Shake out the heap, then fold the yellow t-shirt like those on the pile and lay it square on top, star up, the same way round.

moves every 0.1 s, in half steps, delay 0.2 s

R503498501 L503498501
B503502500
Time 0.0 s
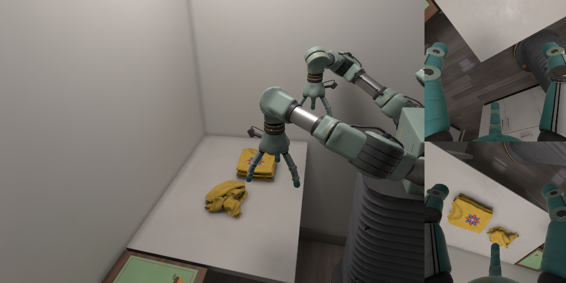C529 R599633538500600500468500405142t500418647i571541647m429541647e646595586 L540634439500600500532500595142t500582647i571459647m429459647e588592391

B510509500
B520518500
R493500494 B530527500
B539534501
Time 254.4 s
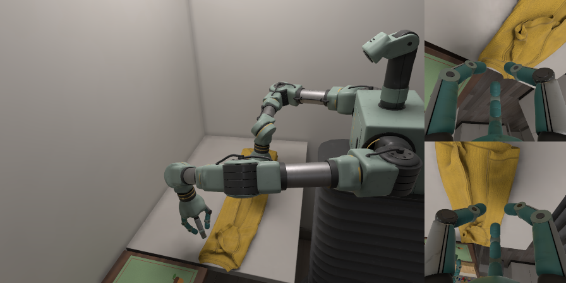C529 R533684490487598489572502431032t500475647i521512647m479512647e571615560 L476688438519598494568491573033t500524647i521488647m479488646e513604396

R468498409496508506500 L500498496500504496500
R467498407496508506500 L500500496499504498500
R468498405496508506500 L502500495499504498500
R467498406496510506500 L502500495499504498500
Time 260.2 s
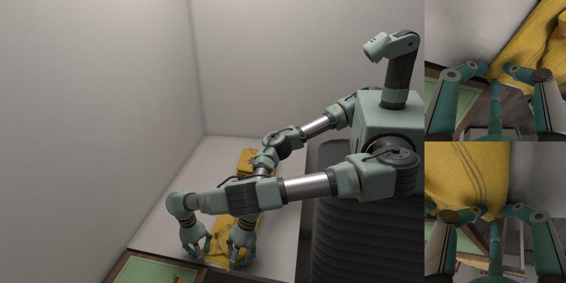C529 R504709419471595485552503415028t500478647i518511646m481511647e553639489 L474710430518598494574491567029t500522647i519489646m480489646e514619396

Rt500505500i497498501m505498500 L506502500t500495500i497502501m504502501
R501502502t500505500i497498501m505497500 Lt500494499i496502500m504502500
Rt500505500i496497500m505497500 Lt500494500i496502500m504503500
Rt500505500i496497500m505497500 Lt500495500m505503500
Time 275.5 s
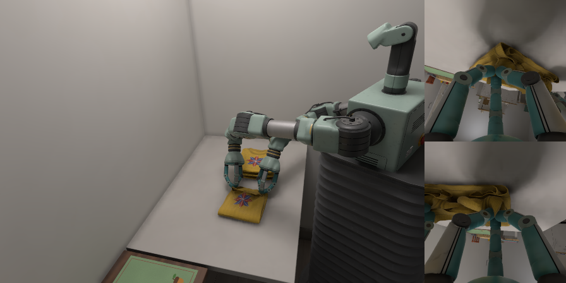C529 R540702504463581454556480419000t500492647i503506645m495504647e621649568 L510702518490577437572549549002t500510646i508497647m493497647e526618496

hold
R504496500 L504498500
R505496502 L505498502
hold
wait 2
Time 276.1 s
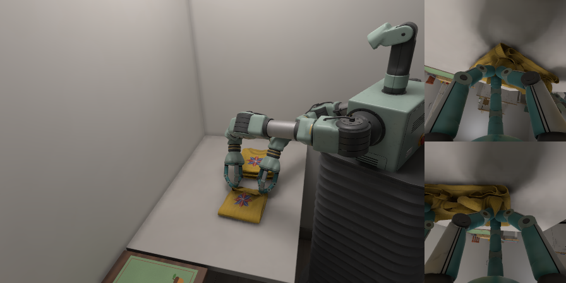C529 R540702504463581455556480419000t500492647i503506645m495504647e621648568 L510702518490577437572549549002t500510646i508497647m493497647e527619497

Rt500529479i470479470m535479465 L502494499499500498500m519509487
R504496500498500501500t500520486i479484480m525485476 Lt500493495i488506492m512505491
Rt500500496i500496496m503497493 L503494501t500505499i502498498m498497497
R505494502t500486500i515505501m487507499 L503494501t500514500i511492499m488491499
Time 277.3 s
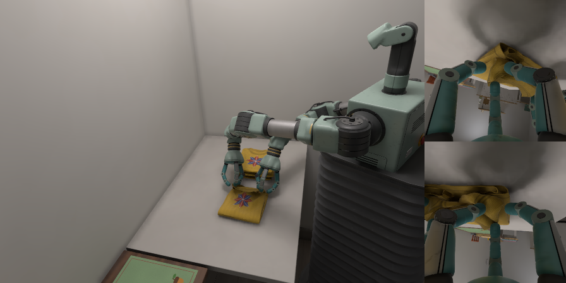C529 R541701506463581454556480420034t500475646i522513646m479512647e622648570 L509701519491576436573549548033t500524646i521488646m479487647e528618498

Rt500505499i495497498m505497498
Rt500500501i501500501m499500501
Rt500498502i504502503m497502503
Rt500497502i504502503m496502503
hold
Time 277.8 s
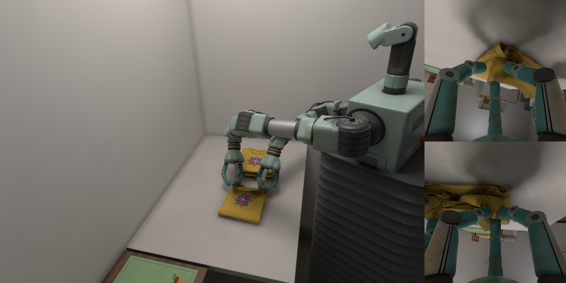C529 R541701506463581454557480420011t500485644i511506642m489506642e622648570 L510701520491576436573549548033t500524646i521488646m479487647e528618498

R505492502502500499500i502501502m497501502 L503492501504500500500
R509482507505500496500i502501501m498501501 L505482507510500498500
R512472512508502494500t500494501i506504501m494504501 L505472513516500497500
R512466512512502493500i506503501m494504501 L505466513520500496500
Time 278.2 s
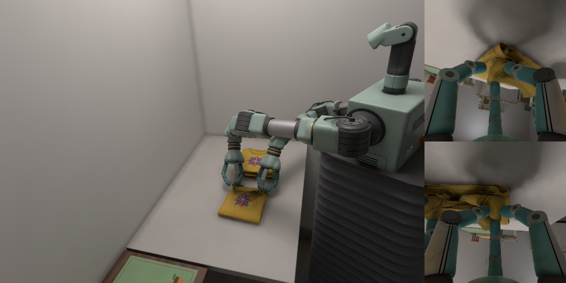C529 R541701506464581454556480420019t500482645i515509645m485508645e622648570 L510701520491577437573549549033t500524646i521488646m479487647e528618498

R511464511513504490500 L504464509523500497500
R509462505513504490500 L502462506524498494500
R505464502515506489500 L501462502525498492500
R504464500516508491500 L500464500524498490500
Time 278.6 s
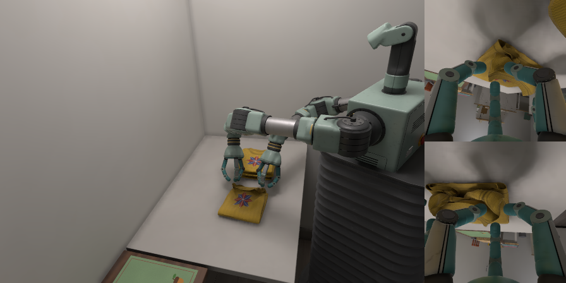C529 R542696508467585460554483418031t500476646i521512646m480512646e620642572 L510696522492584446574541554033t500524646i521488646m479487647e523613493

R504466500516510491500 L500466500523498488500
R504468500513508490500 L502468499521498489500
R504472500513508490500 L502470499521498489500
R504474498513506490500 L502472499520498491500
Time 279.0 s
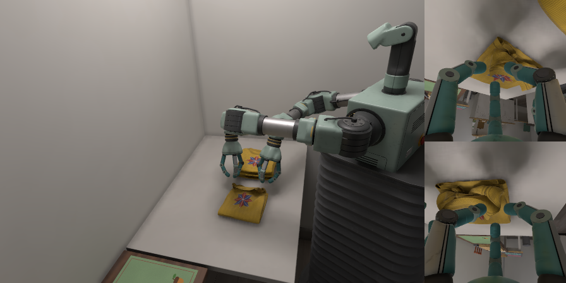C529 R543690509470590470549487414032t500476646i521512646m479512646e616634571 L510690523498591459575529560033t500524646i521488646m479487647e517608484

R504480498510506493500 L502478499515498494500
hold
hold
hold
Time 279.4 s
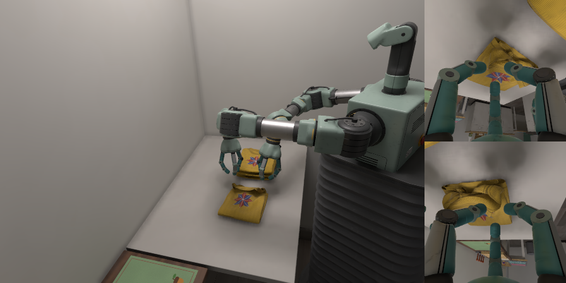C529 R543687509474594477545491411032t500476646i521512646m479512646e611627569 L510686523503595469575518563033t500524646i521488646m479487647e514605476

L502498499500500500500
hold
R499496492503498501500 L500498489504504498500
R494496476503494501500 L497496477507510495500
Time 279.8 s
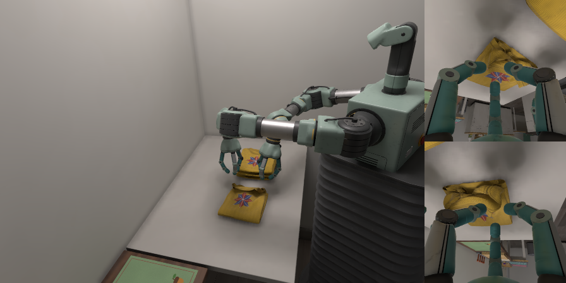C529 R543686509474594477545491411032t500476646i521512646m479512646e611626569 L510686523503595469575518563033t500524646i521488646m479487647e513605475

R490496465503490503500 L493496464510516493500
R487498460503490503500 L489496455511520491500
R487498458506488504500 L489498453513522490500
R487498458506488504500 L489498453513524490500
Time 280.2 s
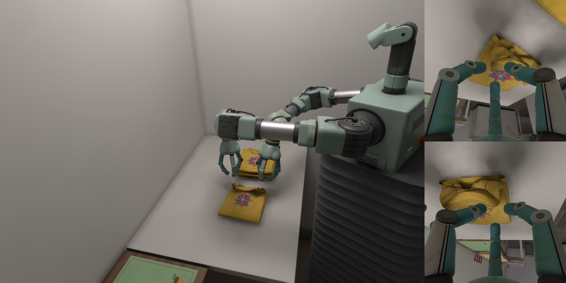C529 R542686505474594478548493413032t500476646i521512646m479512646e609626566 L509686520504596473580513559033t500524646i521488646m479487647e511605471

R487496458507488506500 L491498454512524488500
R487496460507488506500 L491498454514526487500
R488496462507488506500 L490500456514526487500
R489498463507486506500 L488502457515526489500
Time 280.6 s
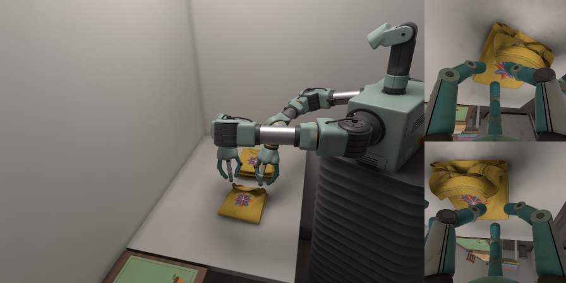C529 R539686498473594479555497416032t500476646i521512646m479512646e605625561 L506687512507598480588504548033t500524646i521488646m479487647e508605459

R489502463506488504500 L491508458515524489500
R488512466506488504500 L494516459514522492500
R489524468504490505500 L494528461513520495500
R491538473504490505500 L494540466512520497500
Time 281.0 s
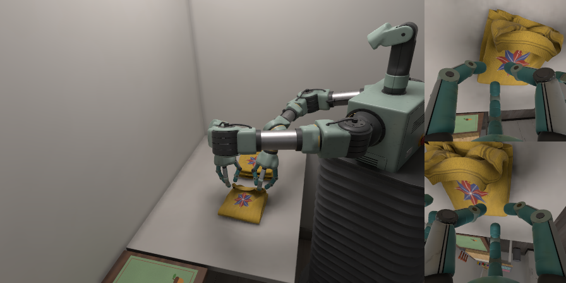C529 R536687492472594481561502421032t500476646i521512646m479512646e601624555 L504688505511599487594494534033t500524646i521488646m479487647e506606447

R495548483503492503500 L496550476510516498500
R500552494 L500554489506512500500
R504546505503498501500 L503550503504508498500
R509536516 L509538516
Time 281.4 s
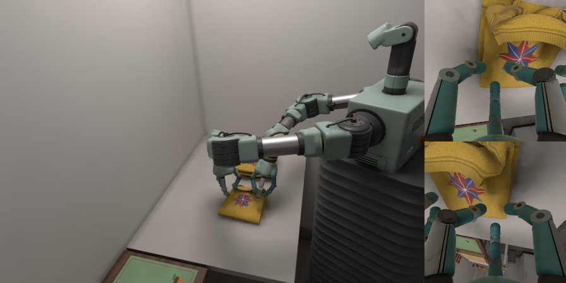C529 R534694488471594482565505424032t500476646i521512646m479512646e599627550 L503695499512599493597489522033t500524646i521488646m479487647e506610439

R514522527501500502500 L514522527
R517510536 L516508537
R519502546 L519502544
R520498552 L522498552
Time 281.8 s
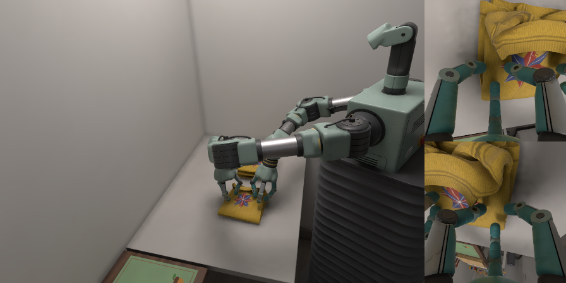C529 R535700490471594482566506425032t500476646i521512646m479512646e600632550 L504702502513599493597489520033t500524646i521488646m479487647e506614442

R522498556 L523498555
R522498556 L522498558
R523500553 L521498554
R521502550 L521500550
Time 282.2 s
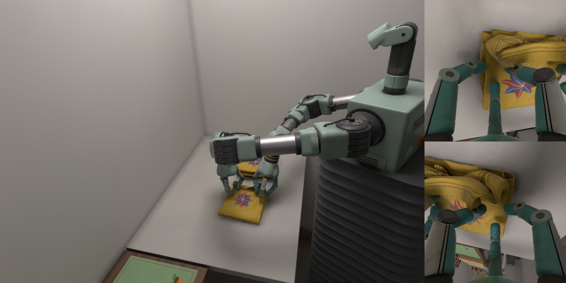C529 R538701499471594482565506425032t500476646i521512646m479512646e604632557 L507703511513599493597489520033t500524646i521488646m479487647e507615450

R519502546 L519500546
R518504542 L518502542
R517504541 L517502541
R517506541 L516504539
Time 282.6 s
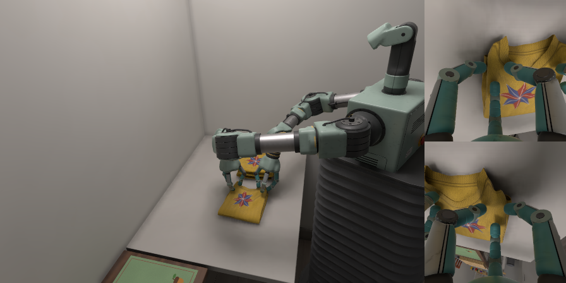C529 R541701508471594482565506425032t500476646i521512646m479512646e609632564 L510703520513599493597489520033t500524646i521488646m479487647e508616458

R516506537 L516504539
R515506535 L516504537
R514504527 L514502529501500502500
L509500516
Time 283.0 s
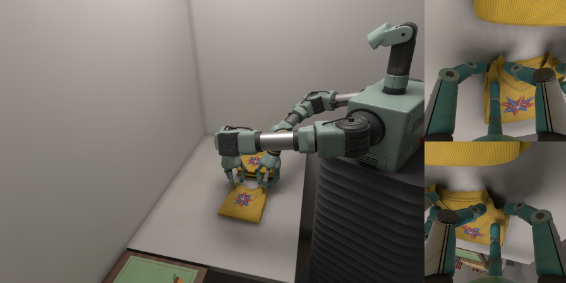C529 R543703515471594482565506425032t500476646i521512646m479512646e613632569 L512704527513599493597489520033t500524646i521488646m479487647e510618465

hold
hold
hold
hold
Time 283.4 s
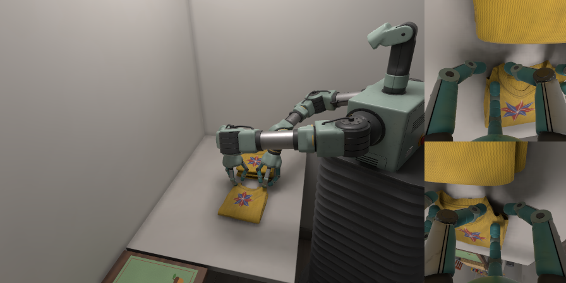C529 R545703518471594482566506425032t500476646i521512646m479512646e615633571 L513705530512599493597489520033t500524646i521488646m479487647e511619469

R503476503501506497500 L503476501498494501500
R506456504500512496500 L502454504498486501500
R505444502501518493500 L500442504496480502500
R506450498501520493500 L500448500496476502500
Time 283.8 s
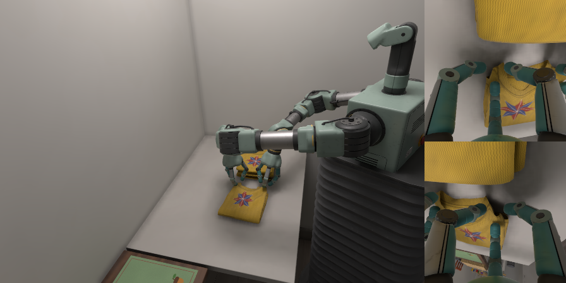C529 R545702518471594483564506424032t500476646i521512646m479512646e615632571 L513704530512599493597489522033t500524646i521488646m479487647e511618469

R503458492502524495500 L498456496496474502500
R502464490502528495500 L498460494496474500500
R502468484502528495500 L496464491496472500500
R500472480502528495500 L495468487494472500500
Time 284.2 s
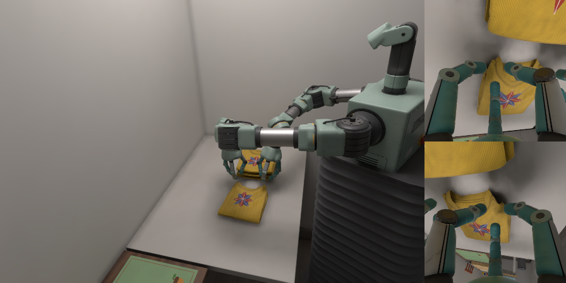C529 R545694518473595487554504416032t500476646i521512646m479512646e613626571 L513695530513599493593491535033t500524646i521488646m479487647e511613468

R497476477502528495500 L495474483494474500500
R495480472503528497500 L494478481496476500500
R495486472503526497500 L493486479496478500500
R496490471503522497500 L495490478496480500500
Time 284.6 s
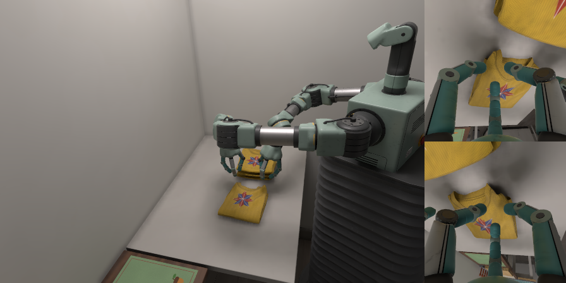C529 R544690515474596493539504408032t500476646i521512646m479512646e610623568 L511690528514599492586492550033t500524646i521488646m479487647e510610466

R499494481 L497494484497486499500
hold
R503498497500502500500
hold
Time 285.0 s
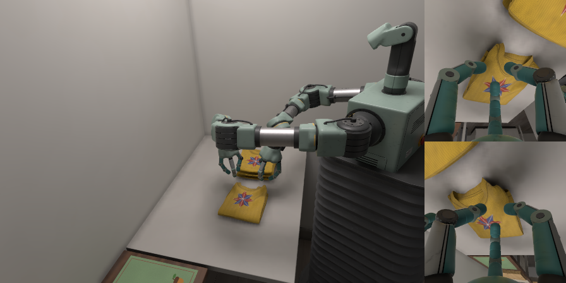C529 R543688511476597497528504404032t500476646i521512646m479512646e606622563 L510689525515598492580492559033t500524646i521488646m479487647e509610463

hold
R501504491503502501500 L501504493499498498500
R497512484505504502500 L500510485498496494500
R496520476506506504500 L497518477497494493500
